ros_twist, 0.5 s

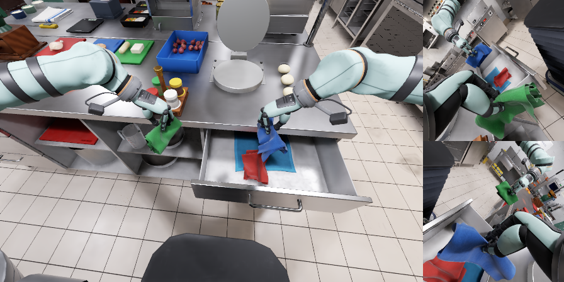R 458 -117 964, 0 1 -100, 1 100 1, 2, tips 12 24 106, 20 37 104, 2 40 106. L 446 180 965, 0 -1 -100, -4 100 -1, 2, tips 12 -24 105, 21 -38 104, 4 -41 105. Base. Head 6 46. Camera 156 6 1324, 57 7 -82, 10 -100 -2

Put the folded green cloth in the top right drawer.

right_twist: {linear: {x: -0.001, y: -0.001, z: 0.000}, angular: {x: 0.00, y: 0.00, z: 0.00}}
right_gripper: {position: 0.000}
right_thumb: {thumb_x: 0.000, thumb_y: 0.000, thumb_z: 0.000}
right_index: {index_x: 0.000, index_y: 0.000, index_z: 0.000}
right_middle: {middle_x: 0.000, middle_y: 0.000, middle_z: 0.000}
left_twist: {linear: {x: 0.000, y: 0.000, z: 0.000}, angular: {x: 0.00, y: 0.00, z: 0.00}}
left_gripper: {position: 0.000}
left_thumb: {thumb_x: 0.000, thumb_y: 0.000, thumb_z: 0.000}
left_index: {index_x: 0.000, index_y: 0.000, index_z: 0.000}
left_middle: {middle_x: 0.000, middle_y: 0.000, middle_z: 0.000}
cmd_vel: {linear: {x: -0.004, y: -0.207}, angular: {z: 0.002}}
head: {pan: 0.00, tilt: 0.00}
